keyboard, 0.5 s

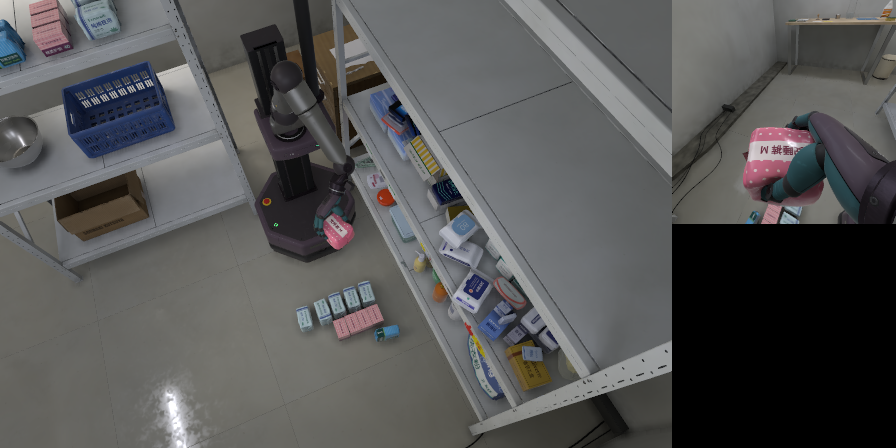R -91 1456 751, 27 79 -56, -90 0 -43, 78, tips 16 -8 123, 21 85 125, 4 85 126, -13 88 121, -28 83 109. Camera 2365, -5 88 47, 100 6 0

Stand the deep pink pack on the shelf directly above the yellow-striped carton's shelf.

> d33 r113 s11 q6 x15
